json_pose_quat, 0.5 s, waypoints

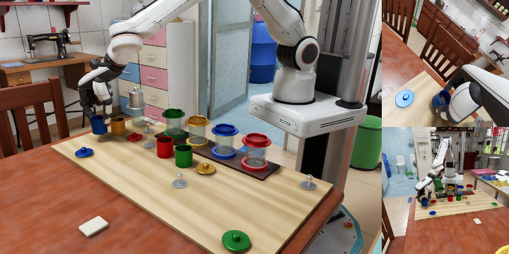R 769 -135 839, 0 0 -100, 54 -84 0, 25, tips 21 34 177, 21 99 178, 9 61 92, -14 58 83, -30 58 75. Camera 902 832 1189, -41 -83 -38, -90 44 -1
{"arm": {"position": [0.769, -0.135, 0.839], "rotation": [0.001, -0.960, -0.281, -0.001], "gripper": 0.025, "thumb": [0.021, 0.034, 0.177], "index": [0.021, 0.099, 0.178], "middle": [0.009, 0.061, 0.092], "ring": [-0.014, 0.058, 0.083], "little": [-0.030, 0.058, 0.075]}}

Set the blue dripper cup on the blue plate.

{"arm": {"position": [0.691, -0.061, 0.880], "rotation": [0.002, -0.960, -0.281, 0.001], "gripper": 0.011, "thumb": [0.021, 0.046, 0.174], "index": [0.023, 0.086, 0.176], "middle": [0.009, 0.064, 0.089], "ring": [-0.014, 0.061, 0.079], "little": [-0.031, 0.060, 0.072]}}
